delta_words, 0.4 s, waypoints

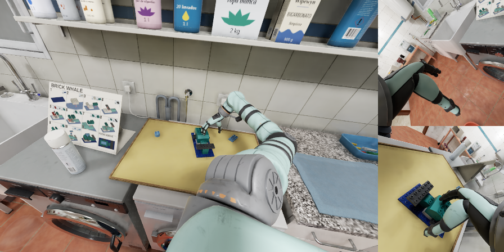R 157 479 572, 7 100 1, -99 7 -13, 75, tips 13 -3 104, 20 81 105, 6 87 108. L -525 336 -17, 0 100 0, 91 0 -41, 81, tips 13 10 103, 18 -89 104, 3 -90 105. Base. Head -66 36. Camera 1431, 4 61 79, 100 -7 0

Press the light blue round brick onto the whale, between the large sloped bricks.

R left 25 up 7 away 5 cw 6 close 13t500506500i500494500m499491498 L right 0 B500500500
